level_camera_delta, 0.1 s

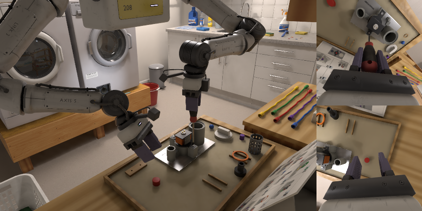R -37 407 543, 56 80 -21, -35 0 -94, 46. L 105 338 700, 0 100 1, 36 -1 93, 32. Base. Camera 570, -2 43 90, 100 4 0

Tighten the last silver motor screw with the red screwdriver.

R499500500 L501502501500559500468 B500500500
